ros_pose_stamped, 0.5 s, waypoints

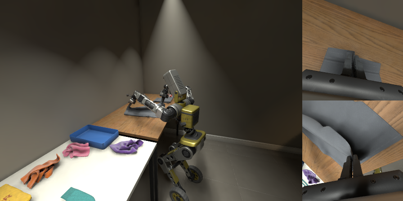R 373 -159 939, 8 38 -92, -17 -90 -39, 4. L 684 116 902, 49 26 -83, 46 -89 0, 7. Base. Camera -509 1044 1430, 63 -72 -29, -76 -65 -3
right_pose: {position: {x: 0.3729, y: -0.1593, z: 0.9395}, orientation: {x: -0.975, y: 0.094, z: -0.023, w: 0.199}}
right_gripper: {position: 0.0043}
left_pose: {position: {x: 0.6835, y: 0.1158, z: 0.9024}, orientation: {x: -0.930, y: -0.225, z: -0.282, w: 0.070}}
left_gripper: {position: 0.0066}
base: {forward: 0.0000, left: 0.0000, turn_left: 0.000}

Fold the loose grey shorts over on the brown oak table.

right_pose: {position: {x: 0.3897, y: -0.2061, z: 0.8928}, orientation: {x: -0.956, y: 0.154, z: -0.040, w: 0.248}}
right_gripper: {position: 0.0060}
left_pose: {position: {x: 0.6982, y: 0.0857, z: 0.8750}, orientation: {x: -0.926, y: -0.229, z: -0.291, w: 0.073}}
left_gripper: {position: 0.0075}
